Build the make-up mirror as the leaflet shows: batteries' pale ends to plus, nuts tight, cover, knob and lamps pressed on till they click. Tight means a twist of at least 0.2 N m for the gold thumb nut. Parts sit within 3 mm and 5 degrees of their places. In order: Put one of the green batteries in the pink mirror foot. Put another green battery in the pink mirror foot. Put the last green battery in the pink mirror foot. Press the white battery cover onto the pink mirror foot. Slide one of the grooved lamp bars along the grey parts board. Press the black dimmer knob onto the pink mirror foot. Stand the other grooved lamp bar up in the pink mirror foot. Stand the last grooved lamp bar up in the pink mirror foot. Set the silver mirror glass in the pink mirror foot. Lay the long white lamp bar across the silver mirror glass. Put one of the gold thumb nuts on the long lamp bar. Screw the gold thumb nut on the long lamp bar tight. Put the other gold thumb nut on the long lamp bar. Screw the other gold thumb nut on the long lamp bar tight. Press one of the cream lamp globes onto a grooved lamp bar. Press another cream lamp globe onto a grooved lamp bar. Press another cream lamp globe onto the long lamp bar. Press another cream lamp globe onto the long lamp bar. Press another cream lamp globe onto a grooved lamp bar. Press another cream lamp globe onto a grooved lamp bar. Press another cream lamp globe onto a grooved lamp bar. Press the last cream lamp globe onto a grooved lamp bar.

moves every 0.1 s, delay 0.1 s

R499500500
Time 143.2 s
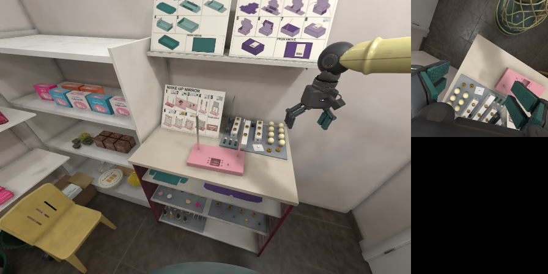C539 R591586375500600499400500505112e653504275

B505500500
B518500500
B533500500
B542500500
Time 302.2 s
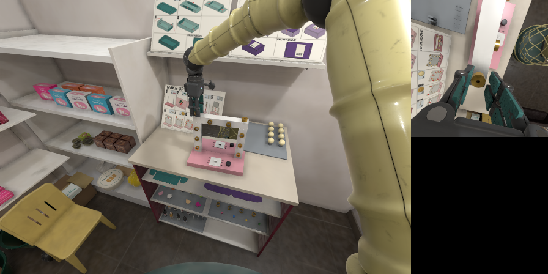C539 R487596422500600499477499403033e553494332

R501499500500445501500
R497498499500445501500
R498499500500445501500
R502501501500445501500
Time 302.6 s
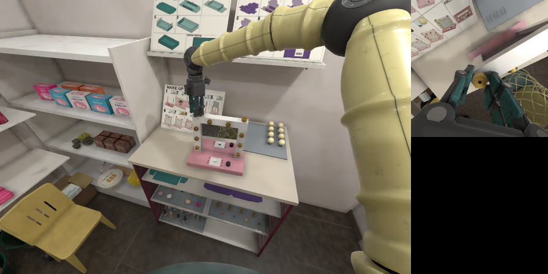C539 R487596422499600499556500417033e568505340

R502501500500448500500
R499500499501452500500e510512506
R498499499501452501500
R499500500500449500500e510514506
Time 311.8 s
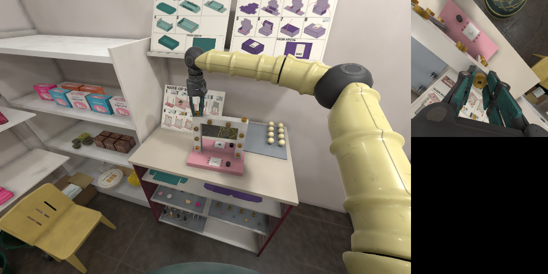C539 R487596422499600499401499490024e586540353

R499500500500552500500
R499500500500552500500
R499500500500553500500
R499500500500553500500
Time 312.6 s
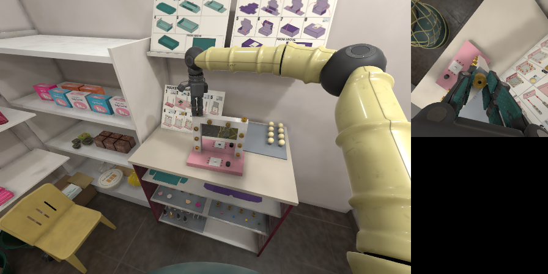C539 R487596422498600499483500598024e583529350

R499500500500553500500
R499500500500553500500
R499500501499552500500
R499500501499552500500
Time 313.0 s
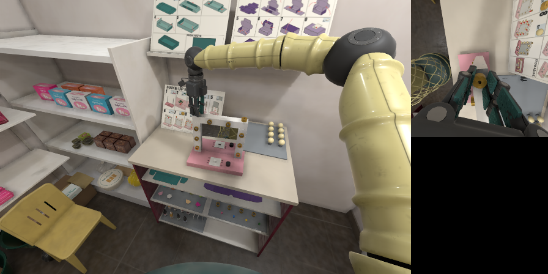C539 R487596422499600500566501575024e580521347

R499500501500553499500e487480492
R499500500500554499500
R499500500500555499500
R499500500500555499500
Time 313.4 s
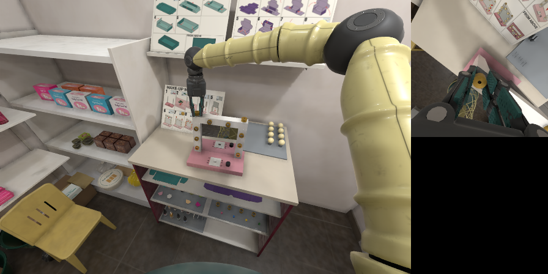C539 R487596422499600499600501504024e575514344

R499500500500555499500
R499500500500555499500e479479489
R499500500500555499500
R499500500499555499500
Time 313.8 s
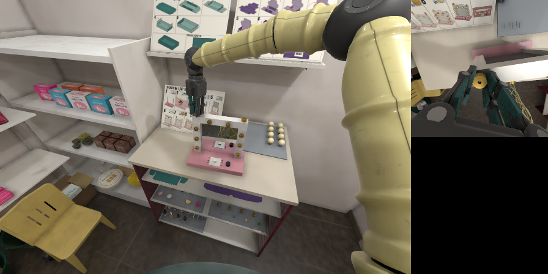C539 R487596422498600500570501429024e568505340

R499500500499555499500
R499500500499555499500e473481487
R499500499499555499500
R499500499499551499500
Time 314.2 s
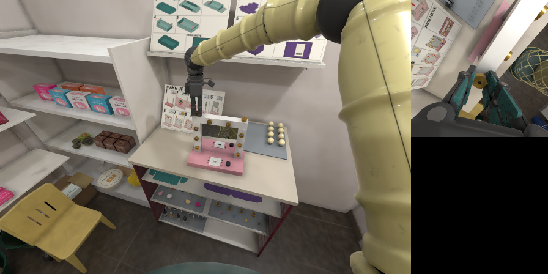C539 R487596422498600499504500400024e558497334

R499499499500531499500
R499499499500511499500
hold
hold
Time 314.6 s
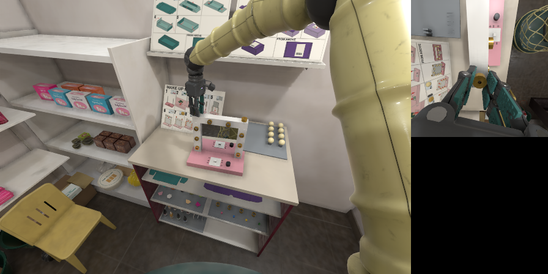C539 R487596422499600500447499415024e551493331

R499499499500476500510
R499500499500453500509e531518515
R501500500500445501500e539525519
R502500501500444501500
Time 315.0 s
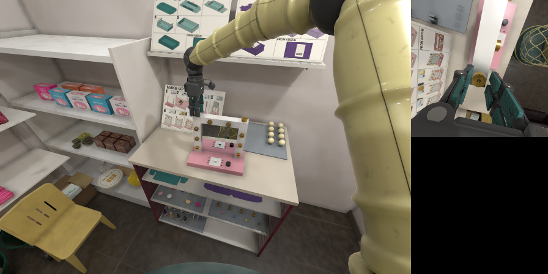C539 R487596422499600500478499402034e557496334

R501499501500445500500
R499499500500445500500
R499500500500445501500
R501501500500446501500
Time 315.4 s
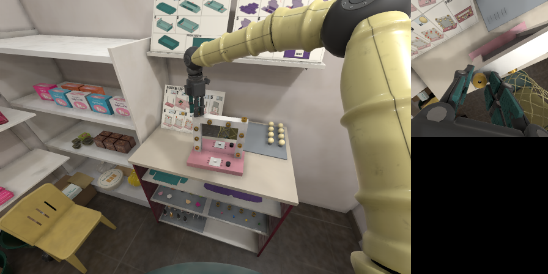C539 R487596422499600499559500419033e569506340

R501500500500449501500
R499500499501452500500e508511505
R498500500501452500500
R499500499500449500500
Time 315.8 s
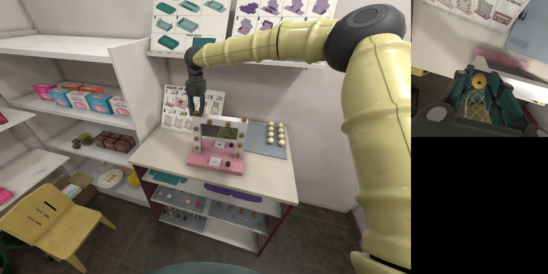C539 R487596422499600500599501484033e575513343

R501500500500447500500
R501501501500447501500
R500500500500447501500
R499500499500447500500
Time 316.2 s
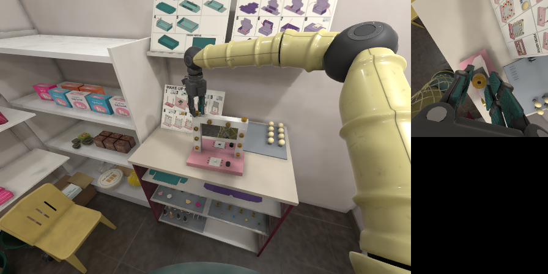C539 R487596422499600500581501558033e579521347

R499500500500448500500
R500500500500448500500
R500500500501448500500
R500500500501448500500
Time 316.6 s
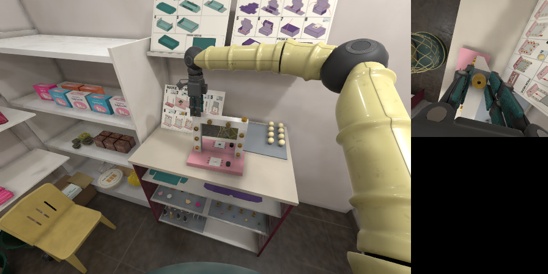C539 R487596422499600499515501599033e583528349

R499500499500448500500
R499500500500448500500
R499500500500447500500
R500500500500447500500
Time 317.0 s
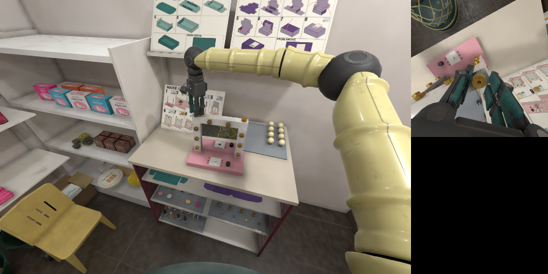C539 R487596422499600500440500580033e585534351

R500500500500448500500
R500501500500448500500
R500500500500448500500
R500500500500448500500
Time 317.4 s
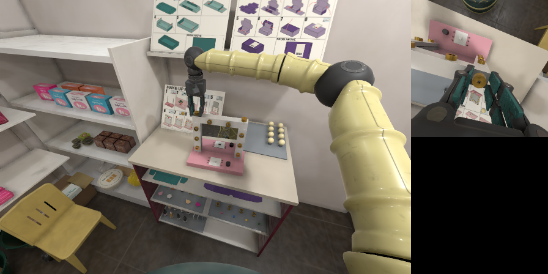C539 R487596422499600499401499513033e586539353

R500500499500449500500
R500499499501466500500
R499500500500488500487
R499500500500515500500e497482495
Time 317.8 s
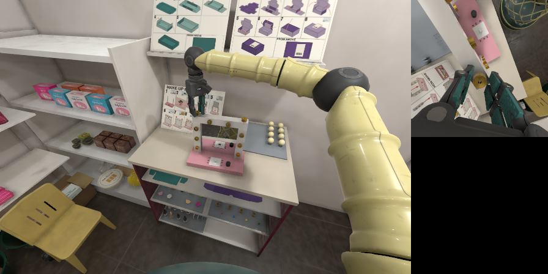C539 R487596422499600500415499447033e587543354

R499500500500539500500e495473493
R500499500500550500500
R500499500500553500500
R500499500500553500497
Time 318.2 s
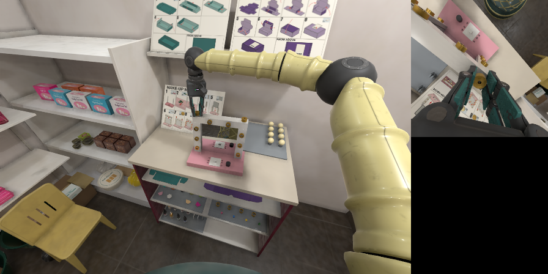C539 R487597422499600499401499490023e585536352

R499499500500553499500
R499499500500552499500
R499499500500552500500
R499499500500552500500e493482494
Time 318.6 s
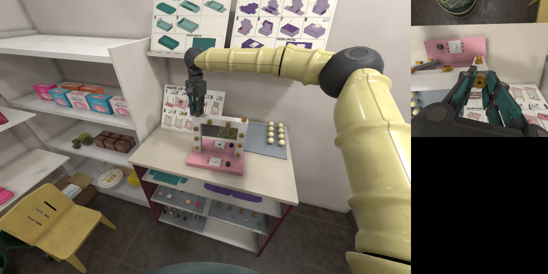C539 R487597422499600500423500564022e583530350

R499499500499552500500
R499499500500553500500
R499499500500553499500
R499499500500553499500
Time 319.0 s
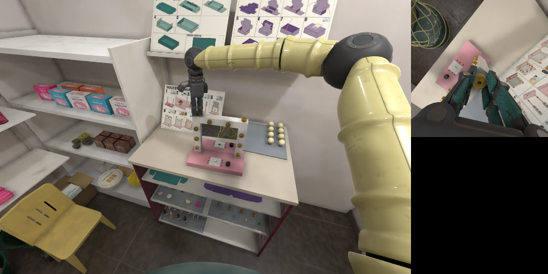C539 R487597422499600499492500600022e581523348

R499499500500553500500
R499499500500553500500e489481492
R499498500500551500500e490485494
R499498500500548500500
